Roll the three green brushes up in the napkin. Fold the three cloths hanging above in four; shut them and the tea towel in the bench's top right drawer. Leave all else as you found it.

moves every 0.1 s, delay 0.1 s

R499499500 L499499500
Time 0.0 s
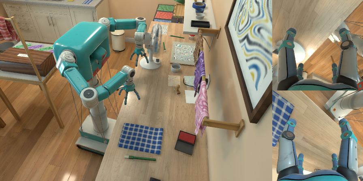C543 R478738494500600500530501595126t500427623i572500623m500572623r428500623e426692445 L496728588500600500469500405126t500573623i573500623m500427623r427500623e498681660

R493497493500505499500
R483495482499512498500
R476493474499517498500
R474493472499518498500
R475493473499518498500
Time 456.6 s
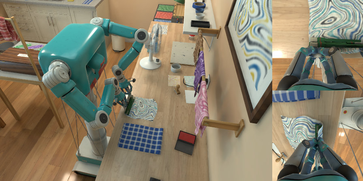C543 R470756488537593493450526582000t500494625i507500628m500507628r492500628e439712422 L476756522536593492550474418004t500508622i507500621m500491621r493500620e500657557

hold
hold
hold
hold
hold
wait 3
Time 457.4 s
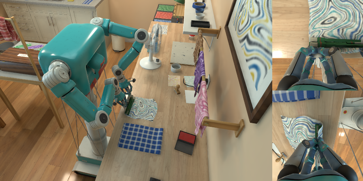C543 R470756488537593493450526582000t500494625i507500628m500507628r492500628e439712422 L476756522536593492550474418004t500508622i507500621m500491621r493500620e500657557

hold
hold
hold
hold
hold
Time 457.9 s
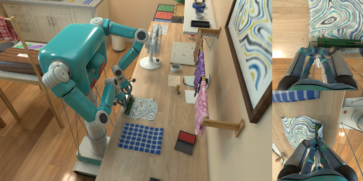C543 R470756488537593493450526582000t500494625i507500628m500507628r492500628e439712422 L476756522536593492550474418004t500508622i507500621m500491621r493500620e500657557

hold
hold
hold
hold
R503500499500500503500 L503499500501500503500
R507501498501500506500 L507500499502500506500e502489503
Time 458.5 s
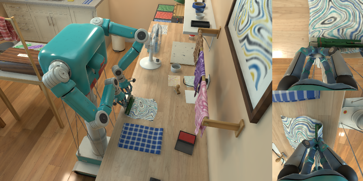C543 R470756488536593493450526582000t500494625i507500628m500507628r492500628e439712422 L476756522536593493550474418004t500508622i507500621m500491621r493500620e500657557

R509501498501500507500 L510501498502500508500e502487504
R508501498502500508500 L509501498501500508500t500491495e502490506
R508502499502500508500 L508501498501500508500e502490505
R507502499501500507500 L508501498501500508500e501490502
R506501499501500507500 L508501498501500507500m500512493e500493500
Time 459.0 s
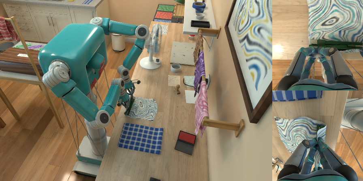C543 R474758487523597495447517583000t500494625i507500628m500507628r492500628e440710421 L481758521522597496554484417004t500508622i507500621m500491621r493500620e501652559

R506502499502500506500 L508502498501500506500
R506503499502500505500 L507503499501500505500
R505503498501500505500 L507503499501500505500
R505503499501500506500 L506503499501500505500
R505503499501500506500 L506503498501500505500
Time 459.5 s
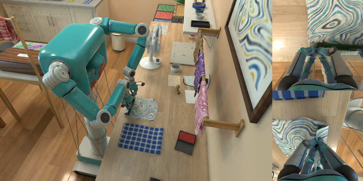C543 R478759487512599498446509583000t500494624i507500628m500507628r492500628e442710422 L485760520512599498555492417004t500508622i507500621m500491621r493500620e501649559

R505503499501500505500 L507503498501500506500
R505503499501500505500 L507503499501500506500e500502501
R504503499501500505500 L506504499501500505500e501506506
R504504500501500505500 L504504499501500505500e501509507
R503505500501500505500 L503504500501500505500
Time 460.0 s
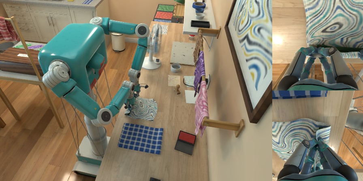C543 R480762486502600500445501584000t500494624i507500628m500507628r492500628e444708423 L488763519502600500555499417004t500508622i507500621m500491621r493500620e501649559

R502504499501500505500 L502505500501500505500
R500505499501500505500 L501506499501500504500
R500506500501500504500 L500506499501500504500
R499506500501500504500 L500505500501500505500
R499505500501500504500 L500506500500500505500
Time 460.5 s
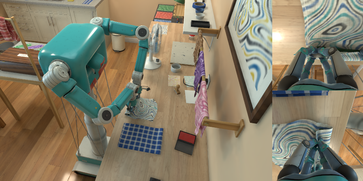C543 R481765486493600502445495584000t500495624i507500628m500507628r492500628e444708425 L489766519493600502555505417004t500508622i507500621m500491621r493500620e501653561

R500505500501500505500 L500506501501500504500
R500506500501500504500 L500505501501500504500
Rt500513492i476500487m500475487r524500486 L499503500
R498503500500500501500t500514492i474500486m500473486r526500485
Rt500514491i473500485m500472485r527500484 L499499500500500500500t500492495i489500494m500511494r511500494
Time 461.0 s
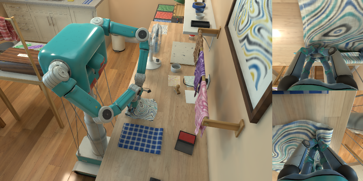C543 R481767486487599503446490583000t500495624i507500628m500507628r492500628e445708427 L489769519486599503555510417004t500508622i507500621m500491621r493500620e501658562

Lt500495497i493500496m500507496r507500496
Lt500497499i497500499m500503499r503500499
hold
Lm500504498
Lt500496498i496500498m500505498r505500498
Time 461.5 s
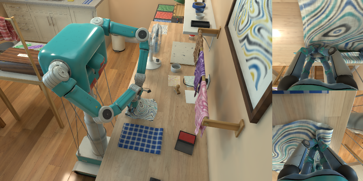C543 R482767486487599503446490583000t500494624i506500628m500507628r492500628e445708427 L489769519486599503555510417005t500509622i507500621m500490622r492500621e501658562

Li495500498
Li495500497m500506497
Lt500495498i494500497r506500498
Lt500495497r506500497
Lt500494497m500507497
Li493500497r507500497
Li493500496m500508496
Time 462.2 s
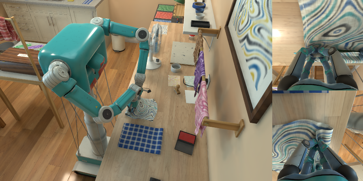C543 R482767486487599504446490583000t500494624i506500628m500507628r492500628e445708427 L489769519486599503555510417005t500509623i507500622m500490622r493500621e501658562

Lt500496498i496500498m500505498r504500498
hold
Lr505500498
Li495500497m500506497
Lt500495498
Lt500495497i494500497r506500497
Lm500507497
Lt500494497
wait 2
Lt500495498i495500497m500506497r505500498
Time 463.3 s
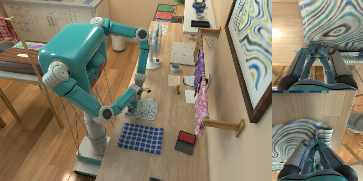C543 R481767486487599504446490583000t500494624i506500628m500507628r492500628e445708427 L489769519486599503555510417005t500509623i507500622m500490622r493500621e501658562

R498502498t500513492i476500487m500475487r525500486 L500499500t500496498i496500498m500505498r504500499
R499502498t500503496i488500493m500488493r512500492 L501499500t500501499i502500499m500500499r498500500
R501501498t500491499i505500496m500505496r496500496 L502499499t500507500i509500501m500494501r492500501
R502501498t500486500i510500495m500509495r487500497 L502499499t500509500i511500501m500491501r489500501
R502500499t500487500i515500495m500515496r488500495 L502499499t500508500r490500501
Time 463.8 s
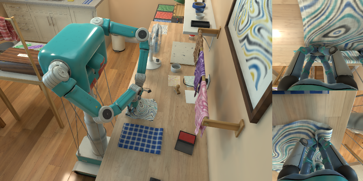C543 R482767486486599503446490583005t500490623i508500626m500509626r491500626e445707427 L490769519486599503555510417012t500513623i512500622m500488622r489500622e501658562

R501498500i512500497m500512496r489500496 L502498500t500504500r494500501
R501497500t500498500i506500500m500506499r496500499 L502498500
R501497500t500501500i501500501m500501500r499500501 L502498500
R502497500t500503499i498500500m500497500r502500500
R502497499t500507497i491500496m500490496r510500496 L501498500
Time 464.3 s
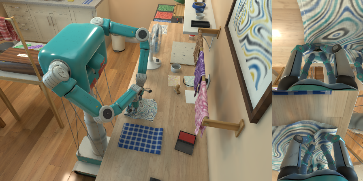C543 R483767486487599503446490583025t500481623i519500623m500520622r480500623e446707427 L491769519486599503555510417024t500519623i519500623m500481623r481500623e501659563

R503497499r509500496 L503498499t500506500i506500500m500494500r494500500
R505497499499500499500t500499500i499500499m500499499r501500499 L505498499500500498500
R508498499499500498500t500492502i509500503m500509503r491500503 L506498499
R508499498499500497500t500489503i512500504m500513504r488500504 L507497498499500498500
R507499498500500497500 L508497498499500497500
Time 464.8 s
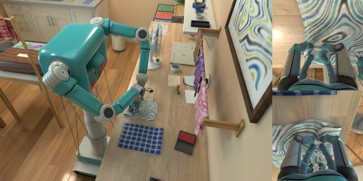C543 R486766485488599502446492583023t500481622i518500622m500517621r482500622e447706428 L494768518488599503555509417035t500524623i524500623m500476623r476500623e501658562

R507498498500500498500i505500501r495500501 L508497499500500497500
R509495498499500497500t500494500i507500500m500507500r493500500 L508495499500500497500t500506500i506500500m500494500r494500500
R510490497499500496500t500494500i507500500m500507500r493500500 L509490499499500497500
R511487496499500496500 L510485499499500496500
R511485495499500496500 L510483499499500496500e501483497
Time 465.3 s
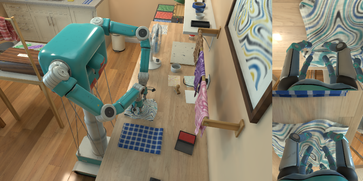C543 R492764483494600501445496584045t500471623i529500623m500529623r471500623e449704428 L499765517493600501555505417045t500530623i529500623m500471623r471500623e502656562

R510485495500500496500 L509483499499500496500e501484498
R511485494500500496500 L509484499499500496500i501500500r499500500
R512485493499500496500t500496500i504500500m500504500r496500500 L511484499499500496500t500504500i505500500m500496500r495500500
R514483491499500495500 L516483498499500495500
R516484489499500495500 L518484498499500495500
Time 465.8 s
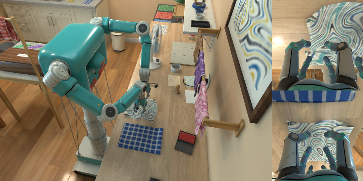C543 R498756480501600500445501583051t500468624i532500623m500532623r468500624e452701425 L506757517501600500555499417051t500532623i532500623m500468623r468500623e502648563

R517485487498500495500 L519484497499500494500
R513488490499500495500 L515487498499500495500
R507492495 L508493500
hold
hold
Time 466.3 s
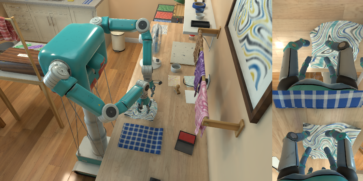C543 R505751475509600499445506583055t500466624i534500623m500535623r466500624e454697421 L513752516508600498555494417055t500534623i535500623m500466623r465500623e502643564

hold
hold
R508511500500500502500t500498500i503500500m500502500r497500500 L507510496501500502500t500502500i502500500m500497500r498500500
R517523499500500505500 L515522491501500505500
R520526499501500506500 L518526491501500506500t500502500m500498500
R517523500501500505500 L516523492501500505500
